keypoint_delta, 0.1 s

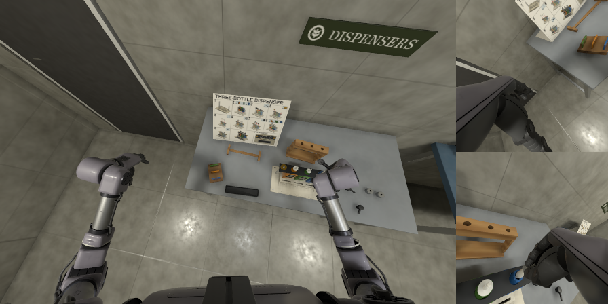R 482 706 181, 5 100 2, 82 -5 57, 0, tips 15 36 124, 21 52 125, 5 51 125, -12 43 56, -28 40 51. L -411 677 166, -22 95 -23, -24 -28 -93, 96, tips 15 12 123, 26 -105 124, 5 -106 125, -16 -106 122, -40 -102 103. Base. Camera 916, 0 93 36, 100 0 0

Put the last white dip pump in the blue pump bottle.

R500510500504500503496500498t499510497i500496498m500493496r500500500l500499501 L500500500501500500501500500 B500500500
